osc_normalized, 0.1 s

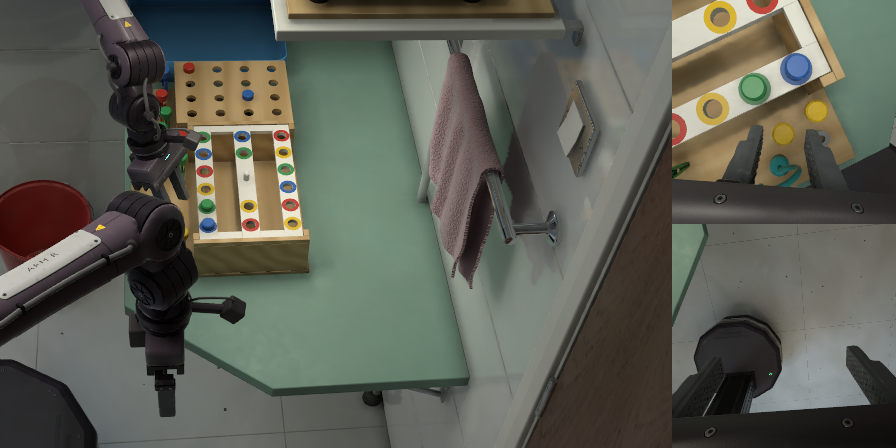R 419 -309 1063, 0 0 -100, 0 -100 0, 110. L 430 172 856, 30 -17 -94, -49 -87 0, 37. Base. Camera 446 -1114 2317, 14 64 -76, 99 -10 9

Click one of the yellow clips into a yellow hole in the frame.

[0.000, 0.000, 0.000, 0.000, 0.000, 0.000, -1.00, 0.000, 0.000, 0.000, 0.000, 0.000, 0.000, 0.33, 0.000, 0.000, 0.000]
